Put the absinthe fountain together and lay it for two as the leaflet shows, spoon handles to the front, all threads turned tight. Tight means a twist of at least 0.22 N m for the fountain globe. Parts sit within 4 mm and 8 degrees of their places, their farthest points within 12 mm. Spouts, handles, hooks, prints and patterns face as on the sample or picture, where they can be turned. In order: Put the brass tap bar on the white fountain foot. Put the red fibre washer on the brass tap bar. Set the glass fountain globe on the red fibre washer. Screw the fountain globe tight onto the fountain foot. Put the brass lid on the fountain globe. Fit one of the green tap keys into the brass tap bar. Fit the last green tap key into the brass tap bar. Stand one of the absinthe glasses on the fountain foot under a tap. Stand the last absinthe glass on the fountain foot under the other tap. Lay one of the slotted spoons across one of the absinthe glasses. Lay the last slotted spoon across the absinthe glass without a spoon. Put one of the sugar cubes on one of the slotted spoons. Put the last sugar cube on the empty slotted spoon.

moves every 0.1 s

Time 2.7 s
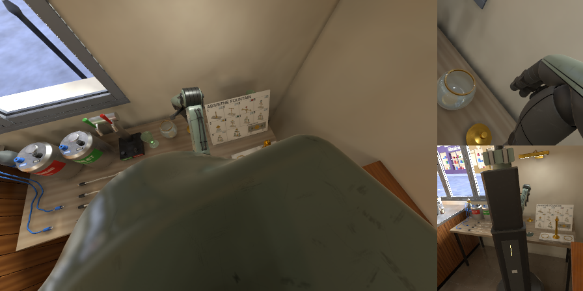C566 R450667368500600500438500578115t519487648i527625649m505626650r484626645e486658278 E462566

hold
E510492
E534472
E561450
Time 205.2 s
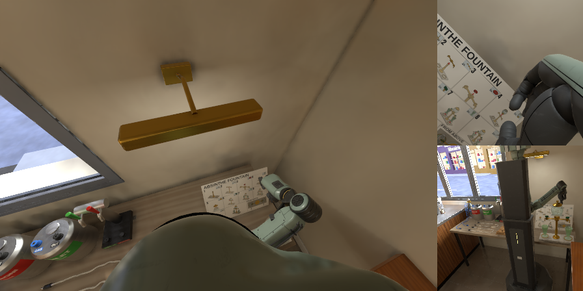C550 R555676323510598516459489590009t523535628i524575630m508552588r487548579e505667249 E482550

R456515505501481501500r500500501
R456516503500481501500
R455517501500481501500
R454519499499482502500
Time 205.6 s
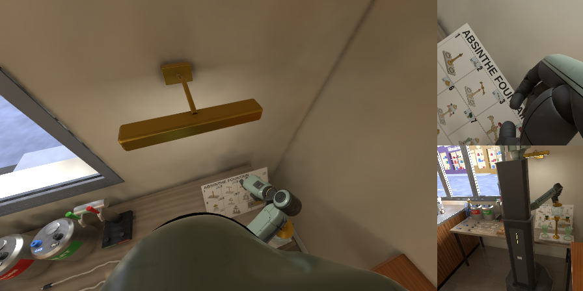C550 R535682325505598519435489575011t523535629i524578630m508552590r487548580e498668245 E482550

R454520497498482502500
R455520495498481502500
R455520493498481502500
R456521492497482501500
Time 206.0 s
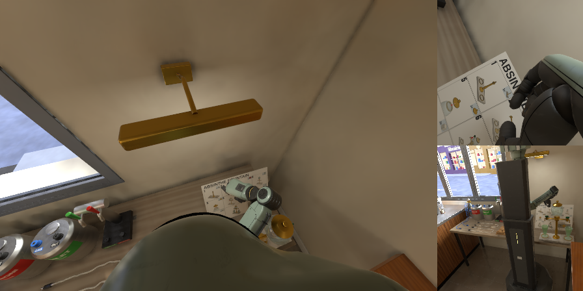C550 R515691323498599517416490554011t522535629i524578630m508552590r487548580e493668240 E482550

R456521491497482501500
R457521489497482501500
R458521487496481501500
R460520487496481501500
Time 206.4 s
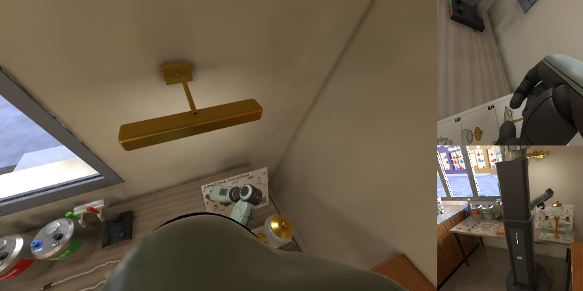C550 R496700318495599510405492529011t522535629i524578630m508552590r487548580e491668234 E482550

R461519486496482501500
R462519484496482500500
R463518482497482500500
R464516481497482500500
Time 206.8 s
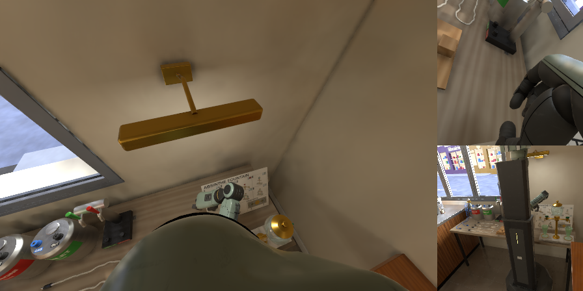C550 R478709311494600504400494501011t522535629i524578630m508552590r487548580e492667231 E482550

R466516481497482499500
R467515480497482499500
R469514479497482499500
R470514478497482499500
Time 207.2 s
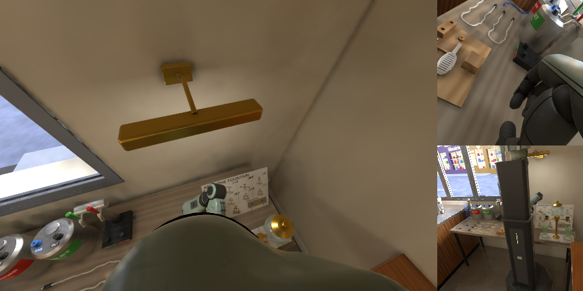C550 R464715301497600498404496474011t522535629i524578630m508552590r487548580e496667230 E482550

R471513478497482499500
R472512477498482499500
R473511476498482499500
R474510476498481499500
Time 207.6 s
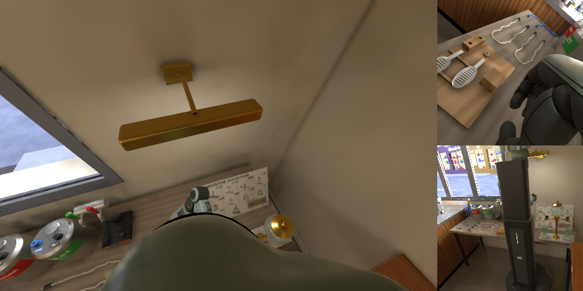C550 R452721291501600495415498448011t522535629i524578630m508552590r487548580e499667232 E482550

R475510475499481499500
R476510475499482500500
R476509474499482500500
R477509474499482500500
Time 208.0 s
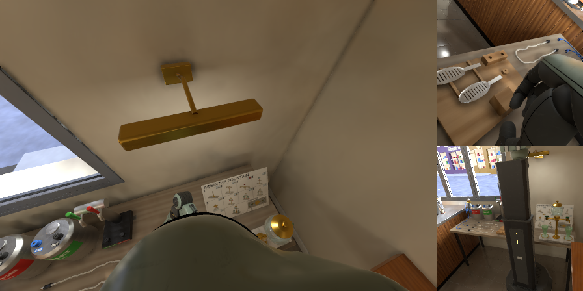C550 R441725279504600495433499426011t522535629i524578630m508552590r487548580e500668235 E482550

R478508474499482500500
R478508474500482501500
R479508474500482501500
R480508473499482501500
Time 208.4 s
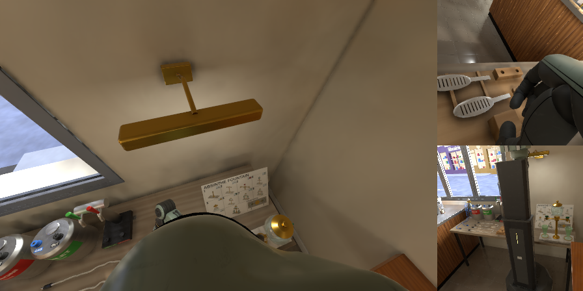C550 R432729267506600497457500410011t522535629i524578630m508552590r487548580e499668240 E482550

R479508474499482502500
R480508475500482502500
R481508475500482502500
R482510475499482501500
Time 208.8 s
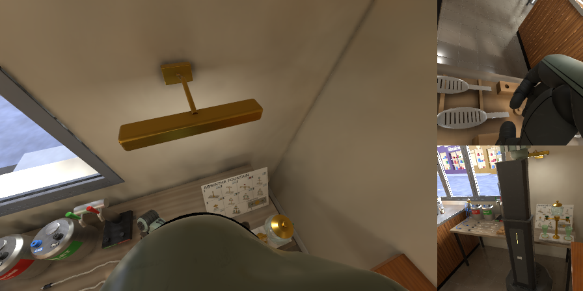C550 R423732256504600499484499401011t522535629i524578630m508552590r487548580e494668244 E482550

R482511476499482501500
R483512477499482502500
R485514479499482503500
R488516482499483503500
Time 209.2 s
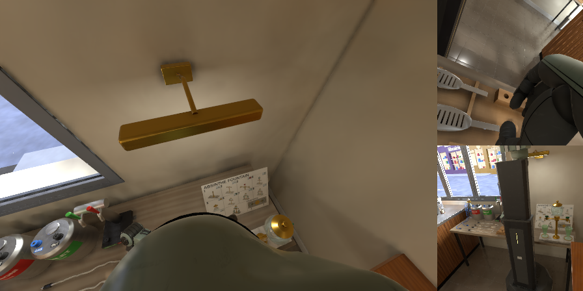C550 R416738246503600499512499401011t522535629i524578630m508552590r487548580e485667247 E482550

R491518487499485502500
R494517492499489501500
R497515496499494501500
R500511499
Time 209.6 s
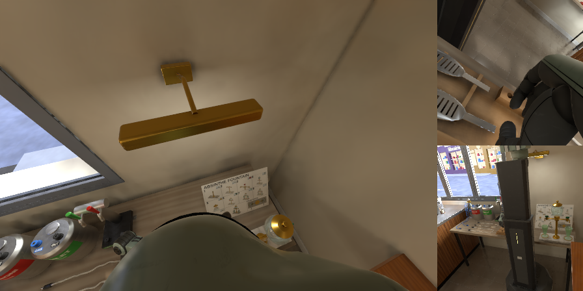C550 R413746241501600498529498404011t522535629i524578630m508552590r487548580e479667248 E482550

R500504501500499501500
R500500501
R500500500500500500500
hold
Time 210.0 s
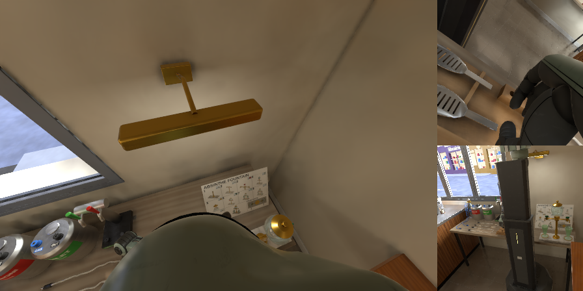C550 R413747241500600498530498405011t522535629i524578630m508552590r487548580e478666248 E482550

hold
R500505501
R501510502
R501515502
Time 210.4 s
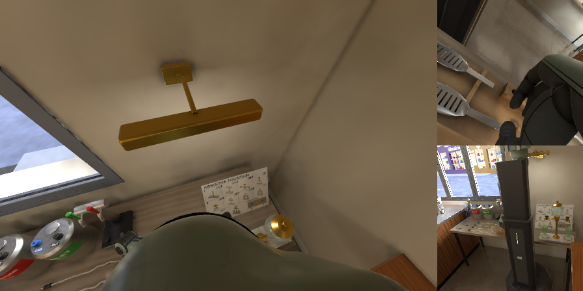C550 R413749242501600498530498405011t522535629i524578630m508552590r487548580e477666248 E482550

R501517501
R501516500
R500512500
R500509500
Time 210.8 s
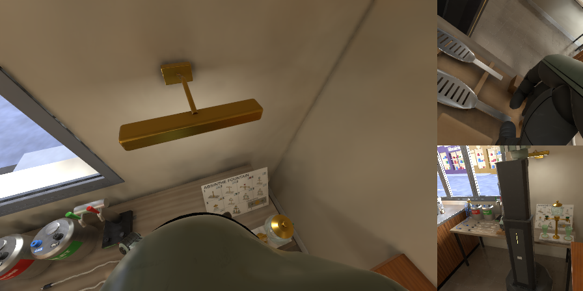C550 R414756242501600498530498405011t522535629i524578630m508552590r487548580e475666249 E482550

R500507500
R500505500
hold
hold
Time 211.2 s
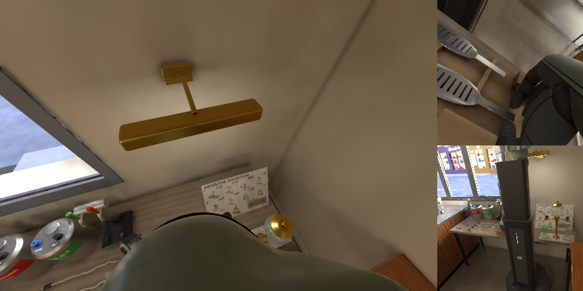C550 R413758242501600498530498405011t522535629i524578630m508552590r487548580e474666249 E482550

hold
Rt500503500i500497500
Rt500505500i500496500
Ri500496500
Ri501496500
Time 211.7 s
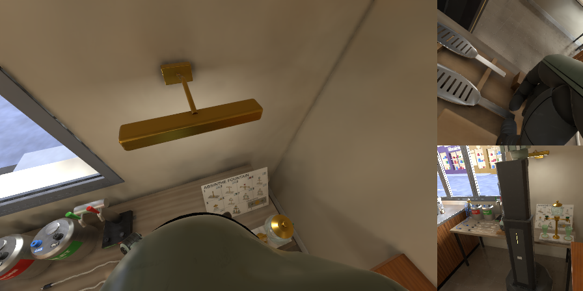C550 R414758242501600498530498405004t523540629i524574630m508552590r487548580e474666249 E482550

Ri501496500
Ri500496500
Rt500502500i500496500
Rt500504500i500496500
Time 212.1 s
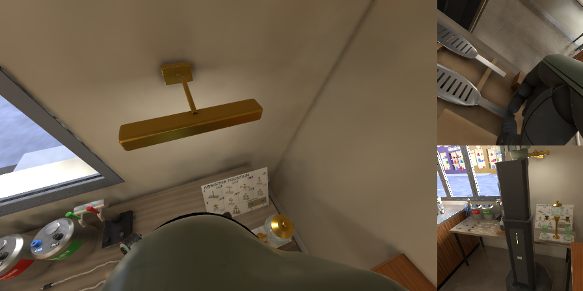C550 R413758242501600498530498405000t523541629i524569630m508552590r487548580e474666249 E482550

Rt500504500i501495500
Rt500501500i500498500
Rt500501499i500498499m500500499r500500499
Rt500503498i500497498m500500497r500500497
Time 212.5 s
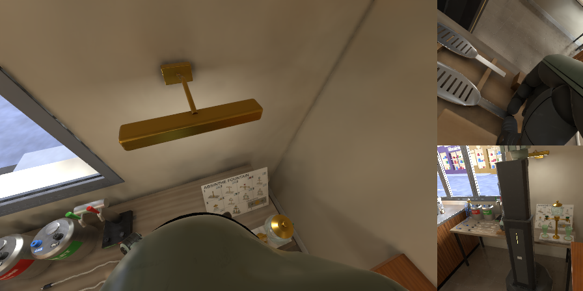C550 R413758242501600498530498405000t522542629i524567631m508552589r487548579e474666249 E482550

Rm500500496r500500496
Rt500504498i501496498m500500496r500500496
Rm500500496r500500497
Rm500500496r500500497
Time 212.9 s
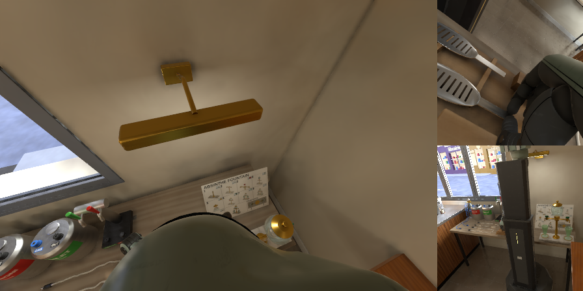C550 R413758242501600498530498405000t522543628i525567631m508552583r487548574e474666249 E482550

hold
R500497500m500501497r500501497
R500491500
R500485500
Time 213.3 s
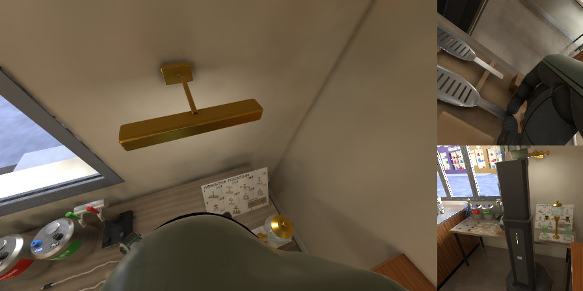C550 R414755242500600498530498405000t522543629i525567631m508553580r487549571e475666249 E482550

R500481500
R500476500
R500472500
R500474500
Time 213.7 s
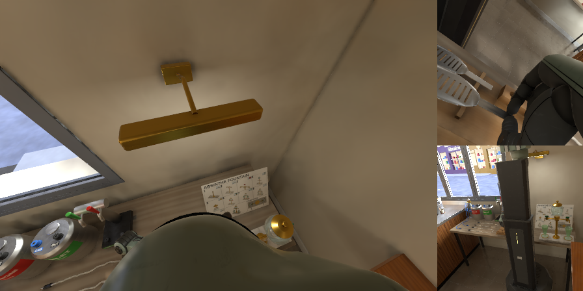C550 R413744242500600498530498405000t522543629i525567631m508553580r487549571e479667248 E482550

R500480500
R501488500
hold
R500499500
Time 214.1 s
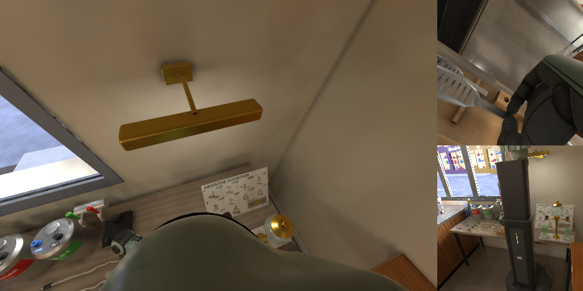C550 R414740242500600498530498405000t522543629i525567631m508553580r487549571e480667247 E482550

hold
hold
B499500503
B494500510
B488500519
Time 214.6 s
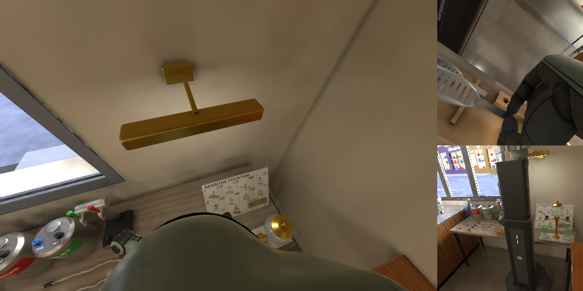C550 R414740242501600498530498405000t522543629i525567631m508553580r487549571e480667247 E482550

B482500529
B476499538
R500500498 B471499546
B468499551
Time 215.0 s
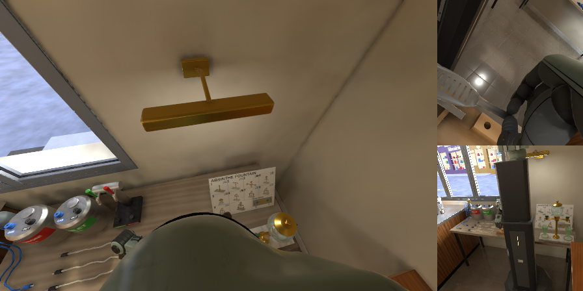C550 R414740242501600498530498405000t522543629i525567631m508553580r487549571e480667247 E482550

B465498557
Rt501503499r500501499 B462498562
B461498562
B461498562
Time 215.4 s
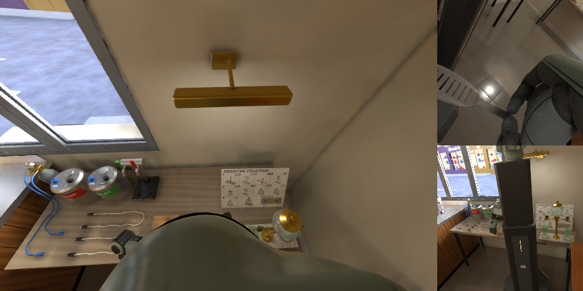C550 R414740242501600498530498405000t522543629i525567631m508553580r487550570e480667247 E482550

B462498562
B464498559
B467498554
B471498546
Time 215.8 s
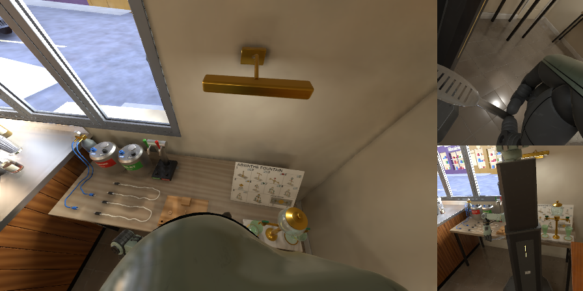C550 R413740242501600499530498405000t522543629i525567631m508553580r487550570e480667248 E482550

B475499539
B480499530
B486499522
B493499512
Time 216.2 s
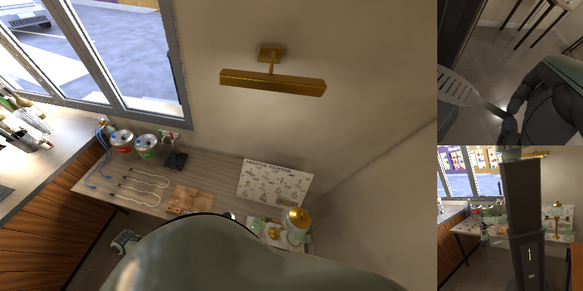C549 R413740242500600499530499405000t522543629i525567631m508553580r487550570e480667248 E482550

R500500502 B497499502
B495499492
B489500482
B482500471
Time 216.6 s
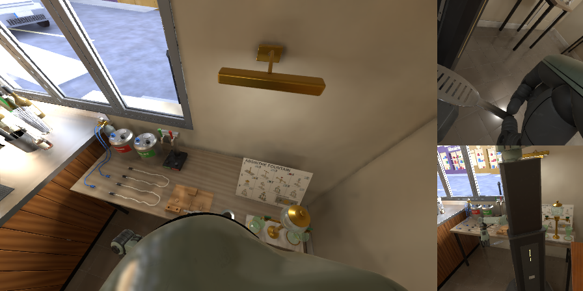C550 R414740241501600498530498405000t522543629i525567631m508553580r487550570e481667246 E482550

B476500461
R501499499 B471501452
R500500500500501500500 B467501444
R500500501 B465502440
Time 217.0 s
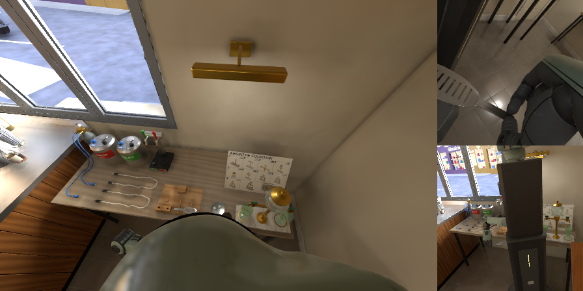C550 R413740242500600498529498404000t522543629i525567631m508553580r487550570e480667247 E482550

B463502436
B461502435
B460503434
B461503435
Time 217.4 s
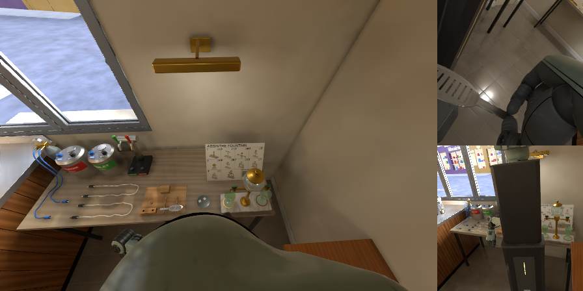C550 R413740242500600498529498404000t522543629i525567631m508553580r487550570e480667247 E482550

B463502440
B466502446
B470502450
B474502459
